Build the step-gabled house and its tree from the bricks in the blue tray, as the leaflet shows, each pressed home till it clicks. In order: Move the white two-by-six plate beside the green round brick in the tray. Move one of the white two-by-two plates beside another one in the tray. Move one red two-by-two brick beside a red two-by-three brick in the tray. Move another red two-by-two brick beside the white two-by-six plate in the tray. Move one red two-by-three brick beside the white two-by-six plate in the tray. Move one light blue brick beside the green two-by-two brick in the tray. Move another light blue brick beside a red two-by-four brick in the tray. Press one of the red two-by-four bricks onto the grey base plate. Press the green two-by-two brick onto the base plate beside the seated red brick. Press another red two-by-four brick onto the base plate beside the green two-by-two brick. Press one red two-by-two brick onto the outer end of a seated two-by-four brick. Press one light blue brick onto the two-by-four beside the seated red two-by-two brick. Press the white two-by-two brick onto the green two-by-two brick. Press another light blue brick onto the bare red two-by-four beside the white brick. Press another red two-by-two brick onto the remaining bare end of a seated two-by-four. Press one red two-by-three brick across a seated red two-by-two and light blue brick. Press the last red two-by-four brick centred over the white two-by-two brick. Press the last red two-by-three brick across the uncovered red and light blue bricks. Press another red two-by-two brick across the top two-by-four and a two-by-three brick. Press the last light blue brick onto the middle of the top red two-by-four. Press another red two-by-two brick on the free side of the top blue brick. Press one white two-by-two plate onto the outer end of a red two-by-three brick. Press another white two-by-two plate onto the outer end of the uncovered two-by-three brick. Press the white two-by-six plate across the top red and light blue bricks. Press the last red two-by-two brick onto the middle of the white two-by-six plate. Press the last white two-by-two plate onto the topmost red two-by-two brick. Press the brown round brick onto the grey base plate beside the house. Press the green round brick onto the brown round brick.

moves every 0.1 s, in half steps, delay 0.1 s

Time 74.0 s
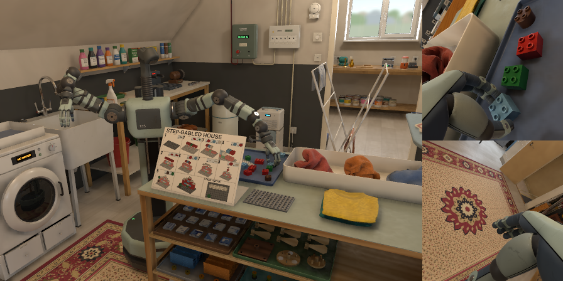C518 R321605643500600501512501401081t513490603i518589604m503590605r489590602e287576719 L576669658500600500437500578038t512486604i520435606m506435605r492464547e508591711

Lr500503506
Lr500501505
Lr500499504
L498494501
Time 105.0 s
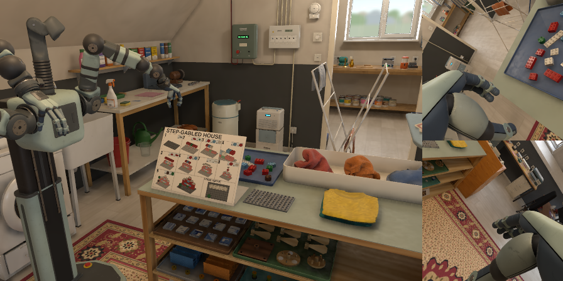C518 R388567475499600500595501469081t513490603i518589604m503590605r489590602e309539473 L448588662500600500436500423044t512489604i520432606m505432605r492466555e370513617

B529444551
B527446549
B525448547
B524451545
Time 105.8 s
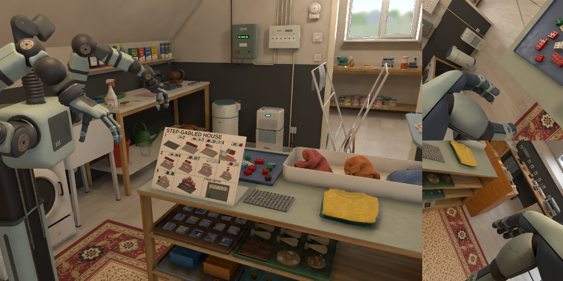C518 R430567453499600500600501496081t513490603i518589604m503590605r489590602e352539430 L435588650500600500459500409044t512489604i520432606m505432605r492466555e373513586

L496502505 B517466531
B515469528
B513472525
B511476521
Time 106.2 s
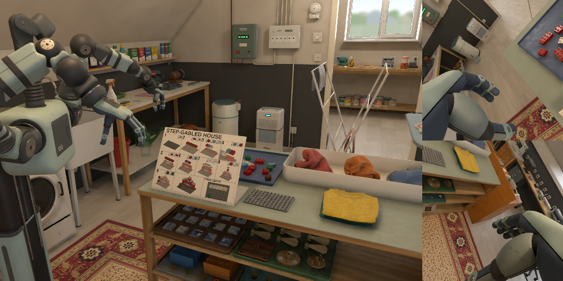C518 R445567449499600500600501506081t513490603i518589604m503590605r489590602e369539419 L432588645500600500468500405044t512489604i520432606m505432605r492466555e375513576

B509481518
B507484515
B505488511
B504492507
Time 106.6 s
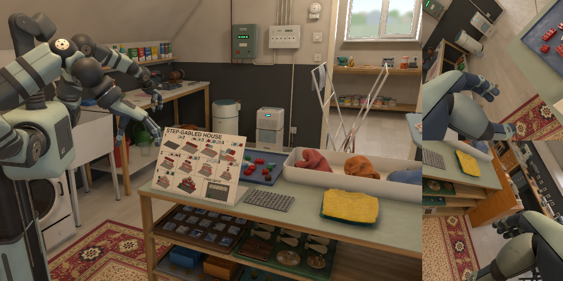C518 R453567447499600500599501511081t513490603i518589604m503590605r489590602e378539414 L431588642500600500473500404044t512489604i520432606m505432605r492466555e377513571

B502496504
hold
hold
hold
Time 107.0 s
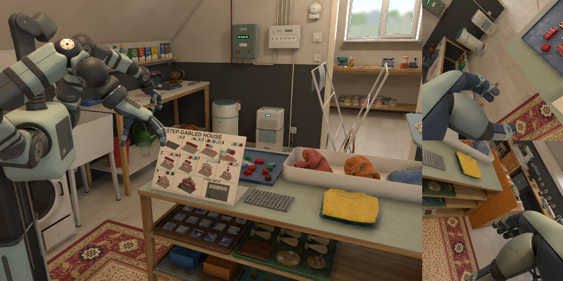C518 R455567447499600500599501512081t513490603i518589604m503590605r489590602e379539413 L430588642500600500474500404044t512489604i520432606m505432605r492466555e377513570

hold
hold
hold
B503499499
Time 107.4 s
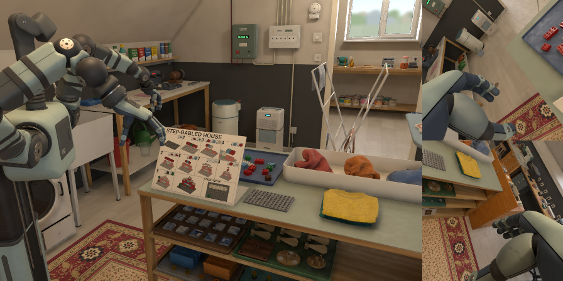C518 R455567447499600500599501512081t513490603i518589604m503590605r489590602e379539413 L430588642500600500474500404044t512489604i520432606m505432605r492466555e377513570

B509498498
B516497496
B522496494
B528494492
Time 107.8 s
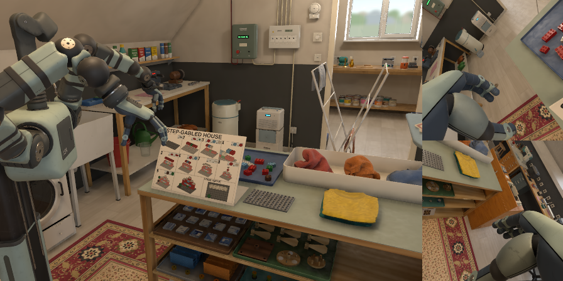C518 R458567446500600500599500511081t513490603i518589604m503590605r489590602e384539412 L435588641500600500473500404044t512489604i520432606m505432605r492466555e384513569

B533493490
B539492489
B543491487
B547490486
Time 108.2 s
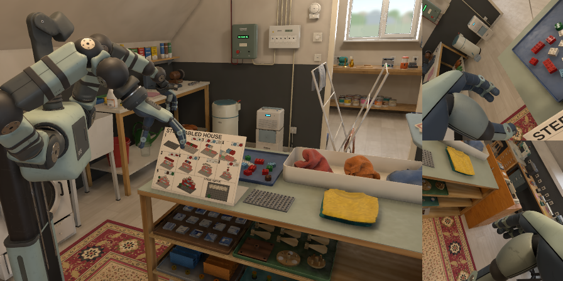C518 R472567440499600500600501508081t513490603i518589604m503590605r489590602e397539409 L455588636500600500470500405044t512489604i520432606m505432605r492466555e402513566

B551489485
B554488485
B556488484
B558487483
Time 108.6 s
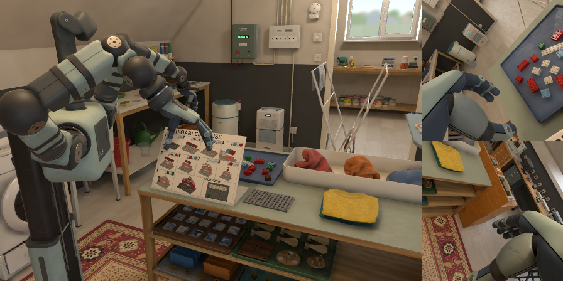C518 R490567433499600500600501503081t513490603i518589604m503590605r489590602e415539404 L482588629500600500466500406044t512489604i520432606m505432605r492466555e428513560

B559487483
B559487483
B558488483
B556488484
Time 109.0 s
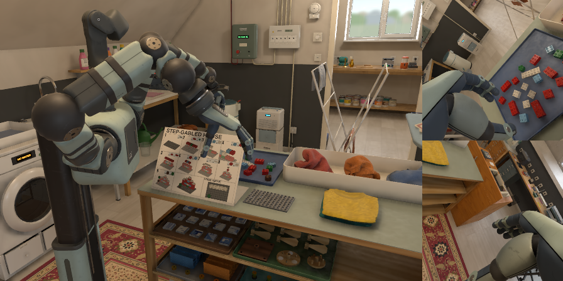C518 R514567420499600500600501497081t513490603i518589604m503590605r489590602e435539398 L517588616500600500460500408044t512489604i520432606m505432605r492466555e455513553

B555489485
B552489485
B549489486
B545490487
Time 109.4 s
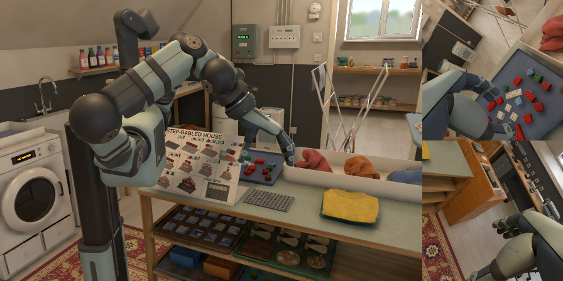C518 R531567411499600500600501493081t513490603i518589604m503590605r489590602e452539391 L543589608500600500457500410044t512489604i520432606m505432605r492466555e479513545

B541492488
B536493490
B530494491
B524495493
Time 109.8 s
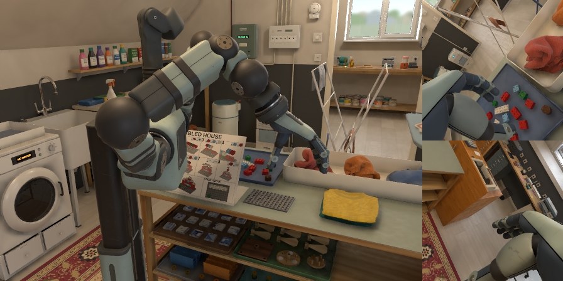C518 R544567403499600500600501490081t513490603i518589604m503590605r489590602e463539386 L562588599500600500454500411044t512489604i520432606m505432605r492466555e496513539

B518496495
B512497497
hold
hold
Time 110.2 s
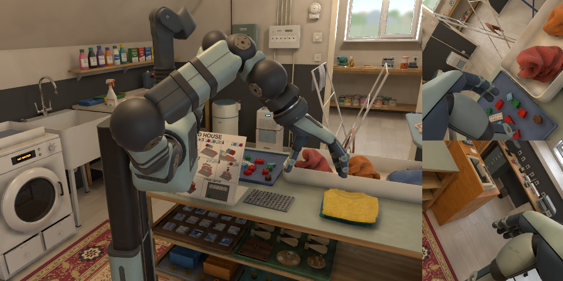C518 R550567399499600500599501489081t513490603i518589604m503590605r489590602e468539384 L570588595500600500452500412044t512489604i520432606m505432605r492466555e502513537

hold
hold
hold
hold
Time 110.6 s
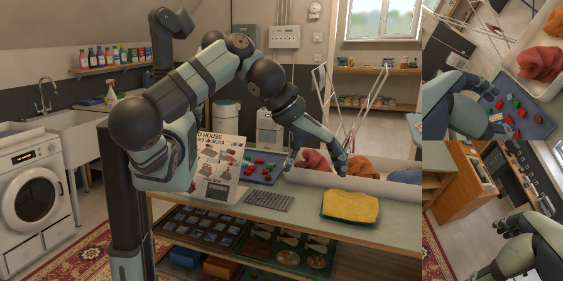C518 R549567399499600500599501489081t513490603i518589604m503590605r489590602e468539384 L569588595500600500452500412044t512489604i520432606m505432605r492466555e502513537

L490502510500496500500
L475502521500490500500
L457502536500484500500
L445504546500478500500
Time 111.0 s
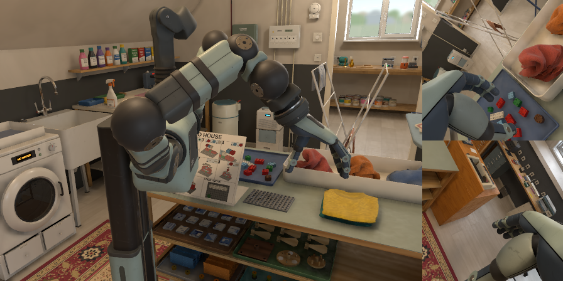C518 R549567399499600500599501489081t513490603i518589604m503590605r489590602e468539384 L567588598500600500457500410044t512489604i520432606m505432605r492466555e501512537

L434508558500472500500
L427514568500468500500
L423520570500466500500
L423524570500466500500
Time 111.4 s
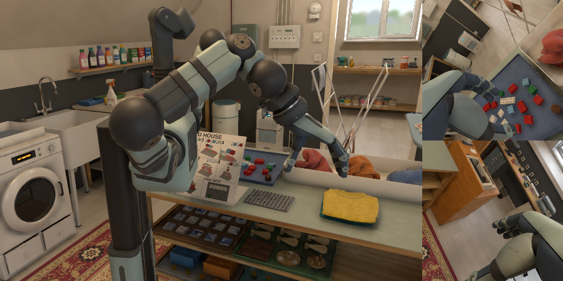C518 R549567399499600500599501489081t513490603i518589604m503590605r489590602e468539384 L550591612500600500480500402044t512489604i520432606m505432605r492466555e500511542

L424530568500464500500e521506522
R496500502 L423538566502464501500e536512518
L427544563502466501500e546520521
L431552561500466500500e546520535
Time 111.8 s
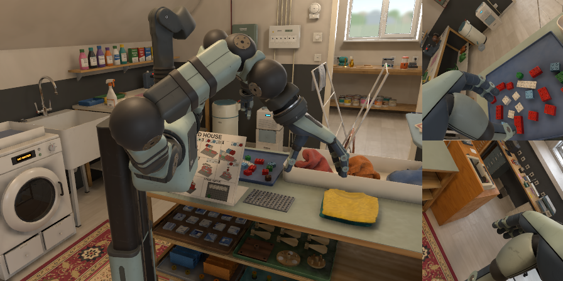C518 R549567399499600500599501489081t513490603i518589604m503590605r489590602e468539384 L536597625500600500503500400044t512489604i520432606m505432605r492466555e507513548

L435562557500466500500e539522552
L437568553502466501500
L442576550502464501500
L451582544501464498500
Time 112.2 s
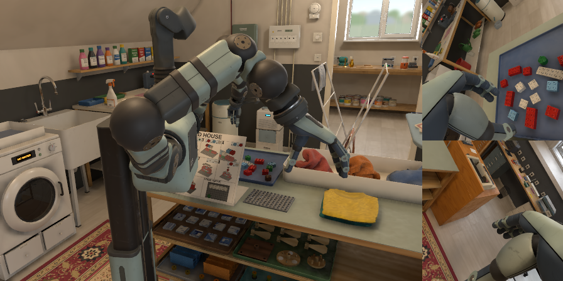C518 R549567399499600500599501489081t513490603i518589604m503590605r489590602e468539384 L523610637499600500529500404044t512489604i520432606m505432605r492466555e515519562

L459590537503466500500
L463596530502466501500
L470598525500466500500
L474600519500466500500
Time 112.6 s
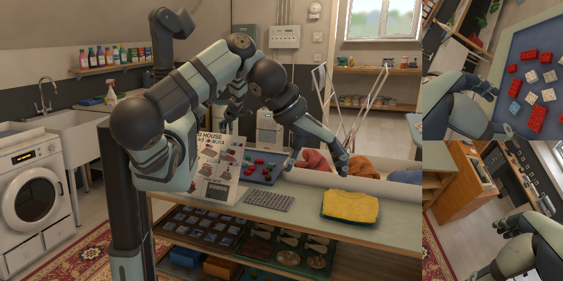C518 R549567399499600500599501489081t513490603i518589604m503590605r489590602e468539384 L515630644500600500553500415044t512489604i520432606m505432605r492466555e524532578

L481598513502468501500
L486592509502470501500
L491578506501474498500
L494564501501478498500
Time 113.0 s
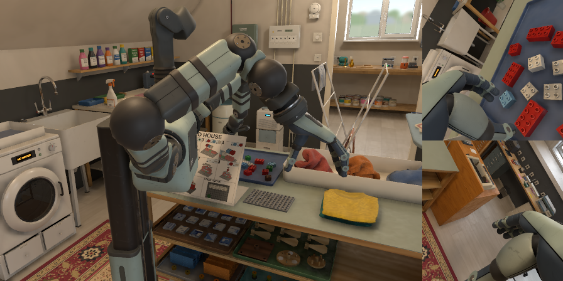C518 R549567400499600500599501489081t513490603i518589604m503590605r489590602e468539384 L511652647500600500573500431044t512489604i520432606m505432605r492466555e529548589

L496550499500484500500
L497536500500490500500
L498520499500494500500
L498506499
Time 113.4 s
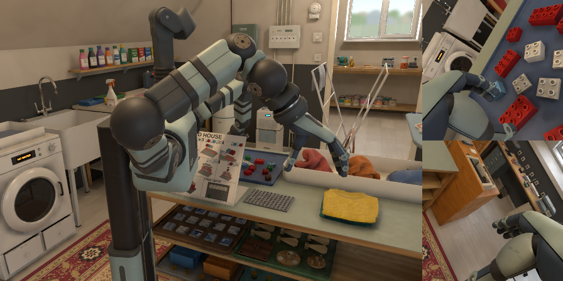C518 R549567400499600500599501489081t513490603i518589604m503590605r489590602e468539384 L511660647499600500579500438044t512489604i520432606m505432605r492466555e530555593

hold
hold
L494508498
L490516497501502498500
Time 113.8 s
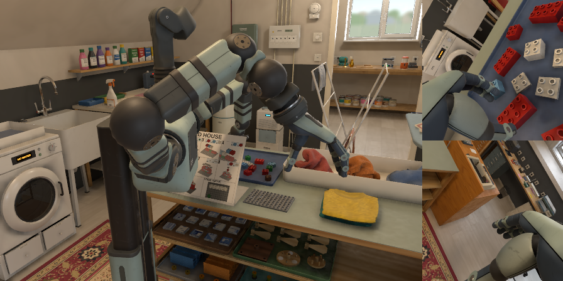C518 R549567399499600500599501489081t513490603i518589604m503590605r489590602e468539384 L511660647500600500579500438044t512489604i520432606m505432605r492466555e530555593

L488528499
R497502500 L490536500
L493536500
L496532499
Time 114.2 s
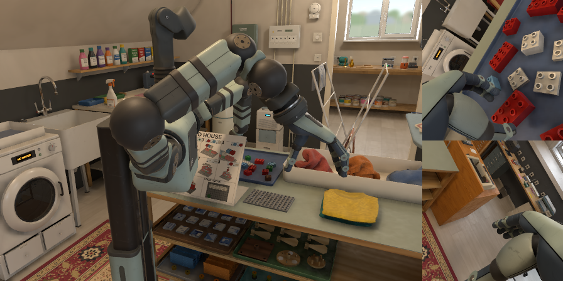C518 R549567400499600500599501489081t513490603i518589604m503590605r489590602e468539384 L509668647500600500578500438044t512489604i520432606m505432605r492466555e530560595

L497524500
L498514499
hold
L498504499
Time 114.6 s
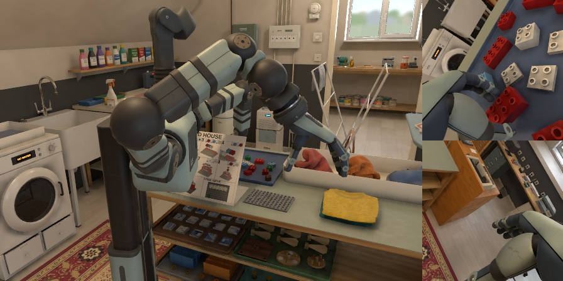C518 R549567400499600500599501489081t513490603i518589604m503590605r489590602e468539384 L509670647500600500578500438044t512489604i520432606m505432605r492466555e531563596

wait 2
Lt500498500i500502500m500502500
Lt500495500i500505500m500505500
Lt500495500i500505500
Lt500495500i500506500m500505500
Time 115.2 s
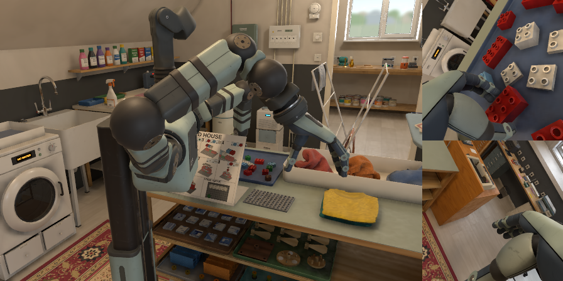C518 R549567400499600500599501489081t513490603i518589604m503590605r489590602e468539384 L509670647500600500578500438037t512486604i520436606m505436605r492466555e531563596

Lt500496500i500506500m500505500
Lt500496500i500506500m500505500
Lt500496500i500506500m500505500
Lt500501500i500501500m500505500
